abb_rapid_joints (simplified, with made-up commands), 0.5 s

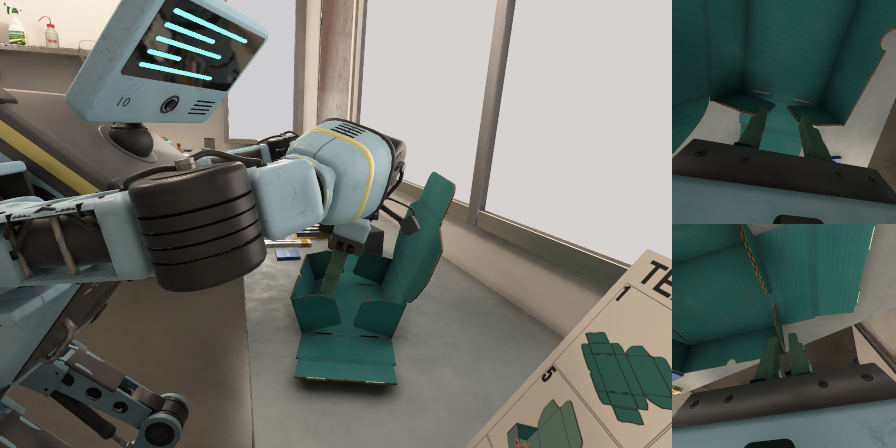R joints 140 26 -90 86 117 -103 67, 511 -118 103, -28 3 -96, -7 -100 -1, 14. L joints 140 26 -91 88 103 -96 -31, 555 115 83, -2 0 -100, -100 7 2, 44. Torso joints 250. Base. Camera 497 -709 351, 3 97 -25, 100 -2 5
T_ROB_R: MoveAbsJ [140.0,26.4,-89.9,85.9,116.8,-103.3,66.9], v10, fine, tool0;
T_ROB_R: g_MoveTo 14.4;
T_ROB_L: MoveAbsJ [139.7,26.4,-91.0,88.5,103.0,-95.7,-31.2], v10, fine, tool0;
T_ROB_L: g_MoveTo 44.2;
Set_torso [250.2];
Set_base [0.0,0.0,0.0];

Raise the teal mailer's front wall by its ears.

T_ROB_R: MoveAbsJ [139.3,47.9,-88.0,97.6,108.1,-91.8,55.5], v300, fine, tool0;
T_ROB_L: MoveAbsJ [137.1,24.6,-91.9,83.8,105.5,-97.3,-33.9], v50, fine, tool0;
T_ROB_L: g_MoveTo 12.8;
Set_base [-0.1,0.0,0.0];
